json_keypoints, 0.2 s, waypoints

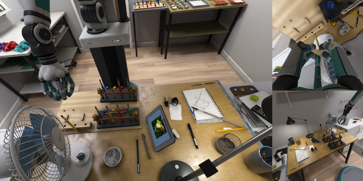R 592 -97 246, 37 0 -93, 93 2 37, 28, tips 0 -22 147, 21 -7 146, 13 18 146, -13 18 146, -21 -6 146. Base. Camera 964 244 668, -65 -2 -76, 6 100 -7
{"arm": {"points": [546.9, -96.8, 357.8, 569.2, -97.0, 237.5, 614.0, -96.0, 255.4], "thumb": [0.0, -21.8, 147.1], "index": [20.8, -7.0, 146.2], "middle": [13.2, 18.1, 146.0], "ring": [-12.9, 18.0, 146.1], "little": [-20.7, -6.5, 146.4]}, "base": [0.0, 0.0, 0.000]}

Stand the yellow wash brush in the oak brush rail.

{"arm": {"points": [562.5, -115.2, 352.7, 589.6, -115.5, 233.3, 633.9, -115.5, 253.2], "thumb": [0.0, -21.9, 147.1], "index": [21.6, -7.3, 146.3], "middle": [13.2, 17.9, 146.1], "ring": [-13.2, 18.3, 146.4], "little": [-20.6, -6.3, 146.5]}, "base": [0.0, -0.2, 0.000]}
